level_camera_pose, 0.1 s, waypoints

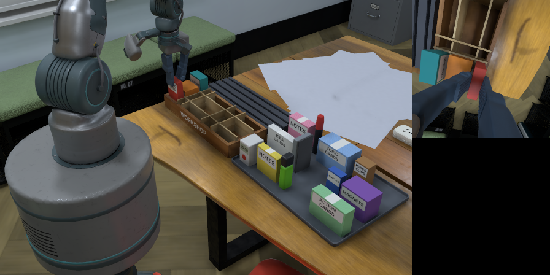R -132 684 1282, -1 100 0, -83 -1 -56, 20. Base. Camera 1556, -2 58 82, 100 3 0
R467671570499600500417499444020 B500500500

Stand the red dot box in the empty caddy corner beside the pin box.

R467673571499600500417499444017
